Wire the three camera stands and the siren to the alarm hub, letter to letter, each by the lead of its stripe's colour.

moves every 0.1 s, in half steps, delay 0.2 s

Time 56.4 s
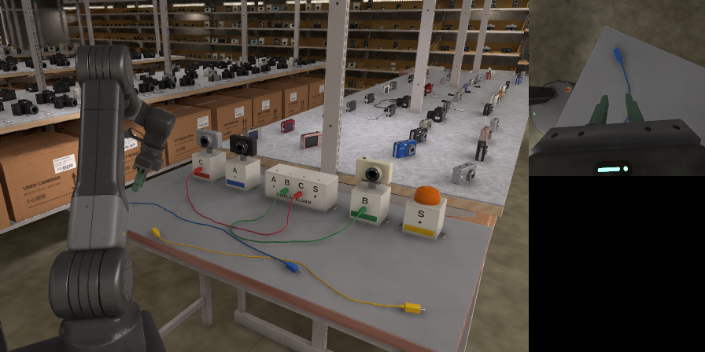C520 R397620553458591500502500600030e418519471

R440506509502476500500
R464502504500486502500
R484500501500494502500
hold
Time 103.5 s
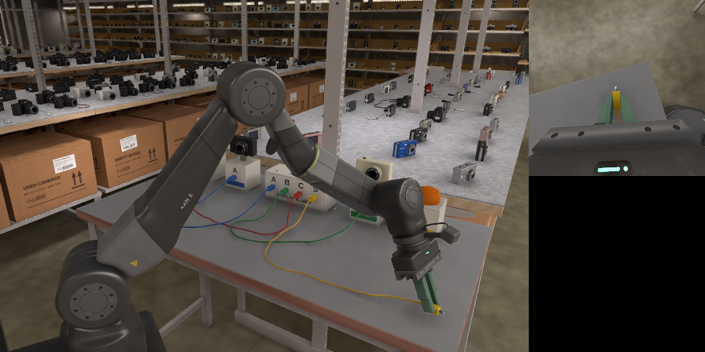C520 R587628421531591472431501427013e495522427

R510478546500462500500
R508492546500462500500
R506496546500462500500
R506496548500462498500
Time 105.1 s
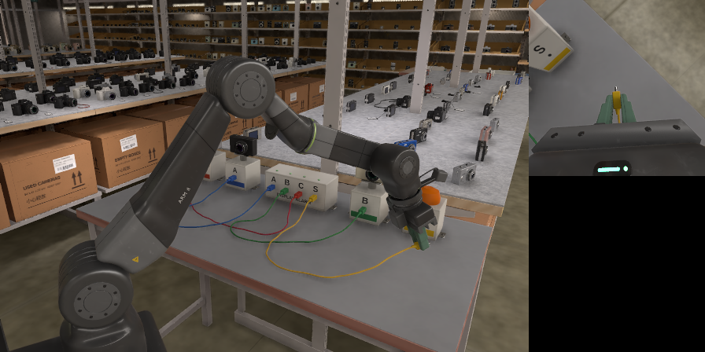C520 R595618462540591515534500406013e491522434

R502496546500462500500
R502496546502462500500
R504496546502462500500
R504498548500464500500
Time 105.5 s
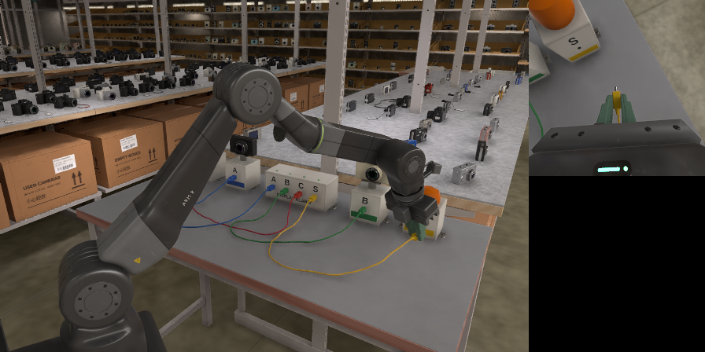C520 R596617472534591525560500420013e494525436

R510508554500468498500
R517520557500472498500
R526530555500484500500
R528534549
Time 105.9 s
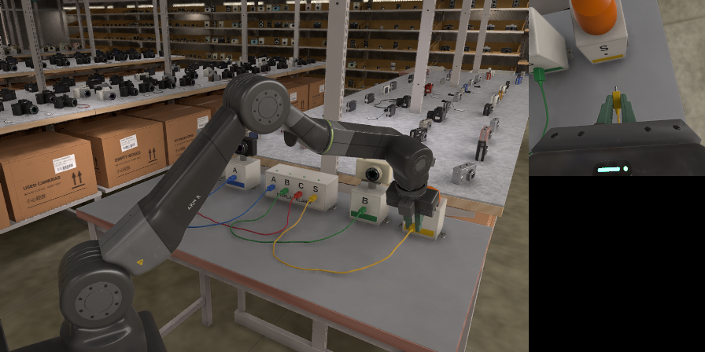C520 R597618484526591533579500439013e499531440

R522524539
R517508527502500498500
R507500512
hold
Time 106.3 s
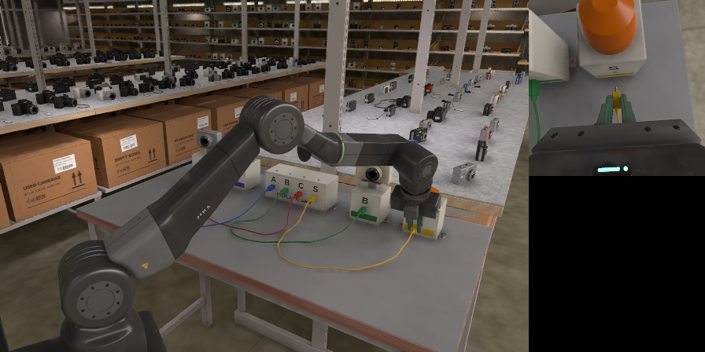C520 R603625495523591535583500445013e505542446

hold
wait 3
R500496498
hold
hold
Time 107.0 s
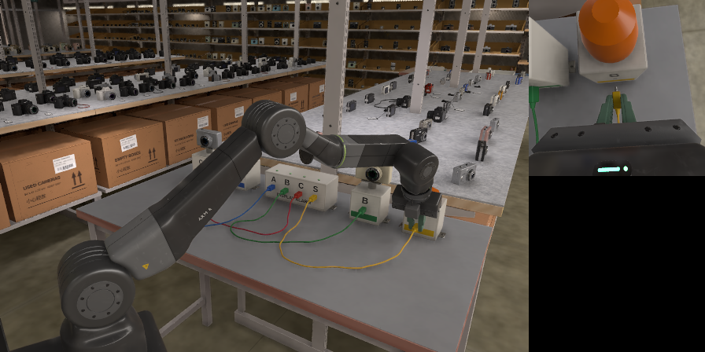C520 R604625497524590536584500445013e506544447

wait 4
R502500506
R505500512
R507500514
R507498514
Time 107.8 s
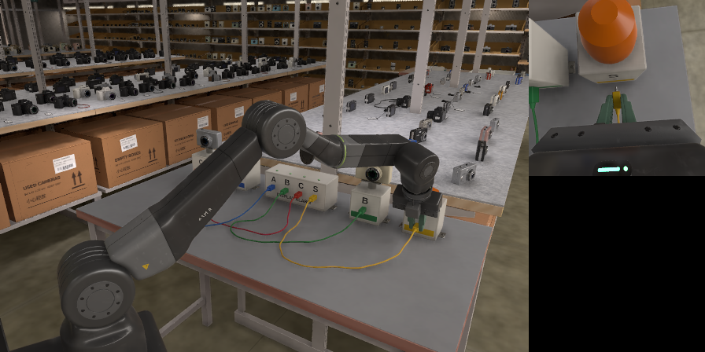C520 R605625497524590536584500445013e506544447

R507498514500500500500
R507498514
R509498516502500498500
R511498519504500496500
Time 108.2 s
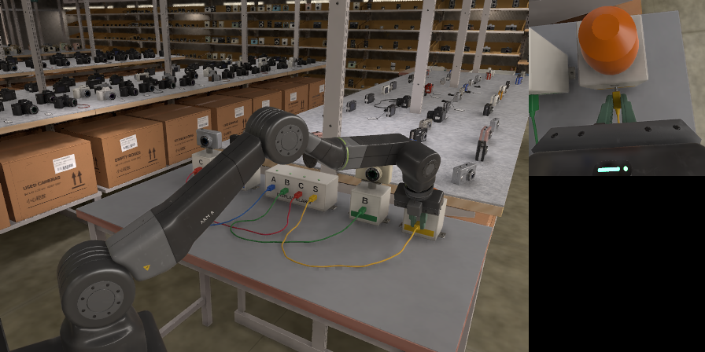C520 R607625500523591535584500445013e508548449

R513498521
R513498519
hold
hold
